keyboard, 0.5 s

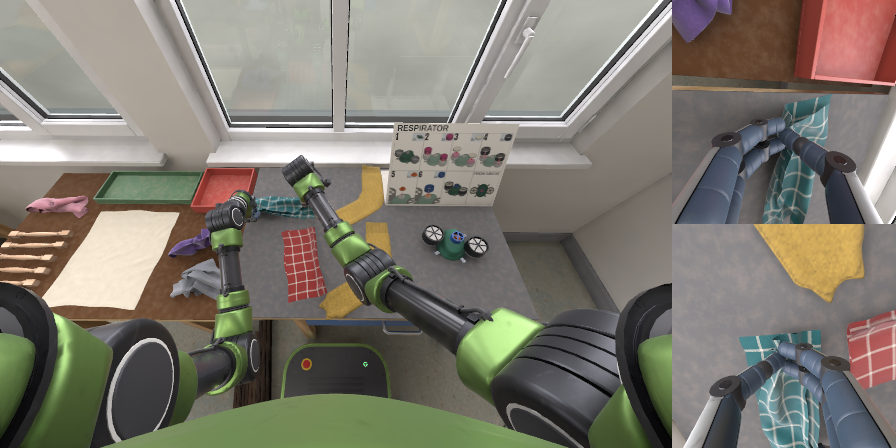R -100 710 553, 0 100 0, -3 0 -100, 0, tips 0 -7 145, 12 3 146, -12 5 147. L -299 719 514, 0 92 40, 1 -40 92, 0, tips 0 4 144, 12 -8 146, -12 -5 146. Base. Head 0 57. Camera 1518, 0 84 54, 100 0 0

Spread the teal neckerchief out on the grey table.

R> r1 s4 L> d1 f2 s2 i1
